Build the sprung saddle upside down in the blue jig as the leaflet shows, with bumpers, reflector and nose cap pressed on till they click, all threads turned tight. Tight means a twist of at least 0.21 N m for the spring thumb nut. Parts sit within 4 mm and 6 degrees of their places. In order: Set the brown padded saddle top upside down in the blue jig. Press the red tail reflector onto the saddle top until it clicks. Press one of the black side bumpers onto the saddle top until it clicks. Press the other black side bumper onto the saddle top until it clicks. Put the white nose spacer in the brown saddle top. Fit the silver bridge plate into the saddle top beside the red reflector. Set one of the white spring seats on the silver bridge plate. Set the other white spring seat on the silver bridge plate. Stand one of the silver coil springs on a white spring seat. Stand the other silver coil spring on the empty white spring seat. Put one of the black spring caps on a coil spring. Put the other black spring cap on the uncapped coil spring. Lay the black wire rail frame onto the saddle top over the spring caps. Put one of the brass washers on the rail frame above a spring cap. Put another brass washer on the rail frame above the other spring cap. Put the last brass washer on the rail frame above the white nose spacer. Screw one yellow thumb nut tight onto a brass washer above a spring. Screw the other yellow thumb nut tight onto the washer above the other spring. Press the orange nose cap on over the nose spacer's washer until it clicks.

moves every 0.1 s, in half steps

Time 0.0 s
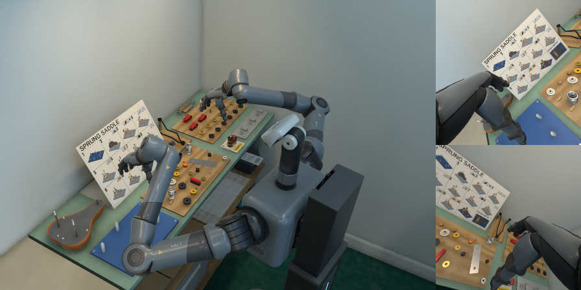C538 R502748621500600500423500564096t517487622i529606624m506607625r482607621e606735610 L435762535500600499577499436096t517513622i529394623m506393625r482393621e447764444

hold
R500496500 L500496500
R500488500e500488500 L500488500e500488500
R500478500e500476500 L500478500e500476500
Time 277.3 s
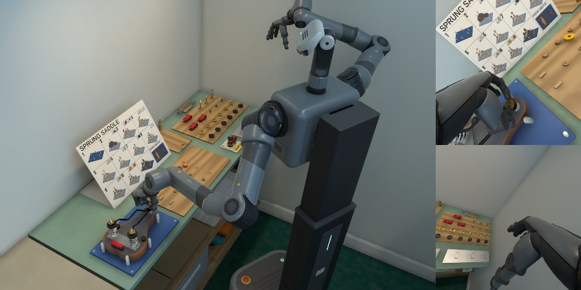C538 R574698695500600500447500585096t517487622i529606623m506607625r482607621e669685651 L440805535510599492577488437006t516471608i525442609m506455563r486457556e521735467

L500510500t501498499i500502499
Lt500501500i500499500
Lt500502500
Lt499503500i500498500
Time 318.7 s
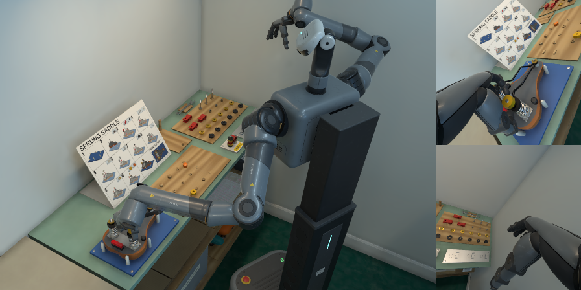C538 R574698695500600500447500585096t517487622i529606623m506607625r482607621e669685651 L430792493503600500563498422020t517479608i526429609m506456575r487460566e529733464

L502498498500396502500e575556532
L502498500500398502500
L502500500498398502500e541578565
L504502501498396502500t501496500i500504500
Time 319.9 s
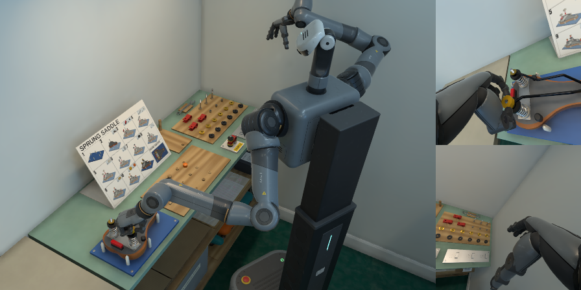C538 R574698695500600500447500585096t517487622i529606623m506607625r482607621e669685651 L431791493501600500599499489010t517472607i526435608m506456571r487460562e542748474

L496500501502604500500m500500497r500500497e456414431
L498500500502606498500m500500497r500500497
L498500502502606500500e425458482
L497498505502606500500m500500497r500499498
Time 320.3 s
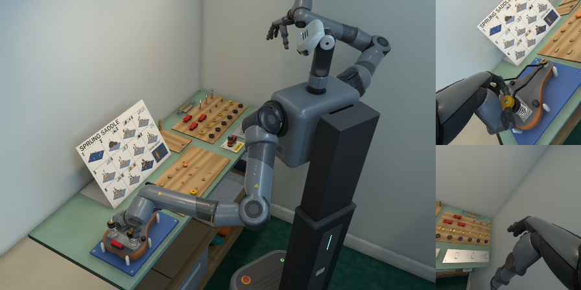C538 R574698695500600500447500585096t517487622i529606623m506607625r482607621e669685651 L430792493502600499562498422009t516472607i526435608m506456567r487460559e530733464

L499498506502606500500
L499498506502606500500
L499498508502606498500m500499498r500499499
L499498508502594498500t502495498i500505498
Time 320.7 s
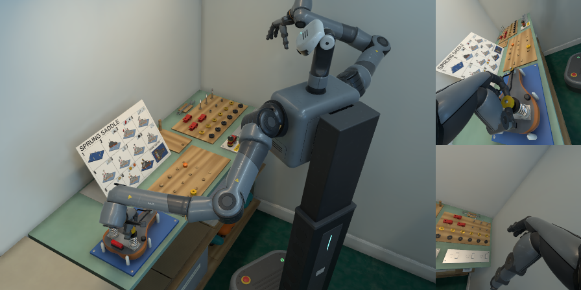C538 R573698695500600500447500585096t517487622i529606623m506607625r482607621e669685651 L430792494501600499488500401010t516472607i526435608m506456565r487459558e509729468

L501498504500556500500t500499500i500501500m500500501
L500498502500520500500t499500500i500499500r500501501
Lt499501500i500499500m500501501
Lt499502500i500498500
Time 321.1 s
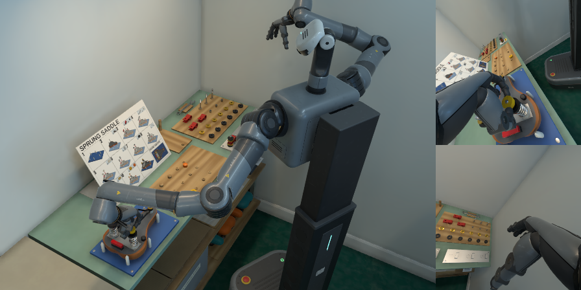C538 R574698695500600500447500585096t517487622i529606623m506607625r482607621e669685651 L430791494501600500464500407012t517473608i526434609m506456565r487459558e503728471

Lt499503500i500498500
Lt499504501i500496500
L500498502t499504500
L500498500500498500500t500502500i500498500m500500502r500500501
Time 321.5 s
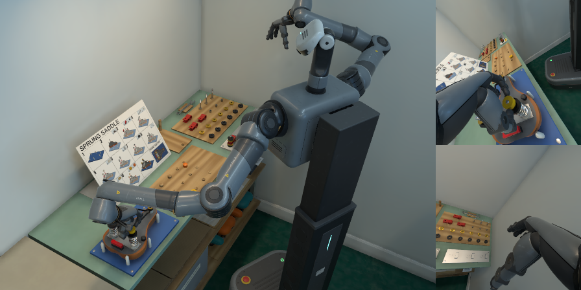C538 R573698695500600500447500585096t517487622i529606623m506607625r482607621e669685651 L430791495501600499464500407017t516477608i526430609m506456565r487459558e503728471

L502500498500466500500t501501499m500500505r500501504
L501502496500420500500m500500506r500501506
L501500494498392500500i500499500m500500506r500501506
L501498492498384502500t501500500m500500505r500500504e607514469
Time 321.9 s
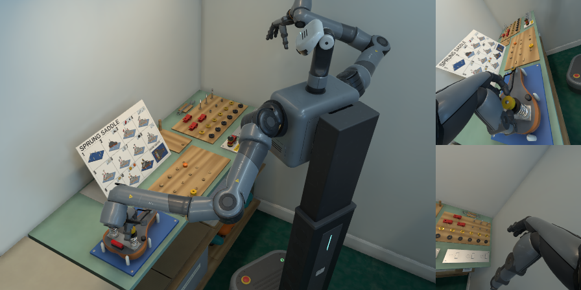C538 R573698695500600500447500585096t517487622i529606623m506607625r482607621e669685651 L430792494502600499513499401019t516478607i526430609m506456571r487460564e516731467

L503498494500386502500r500499503e604510478
L503500495502390502500m500500502
L502500498500394502500
L502500500500396502500e568548527
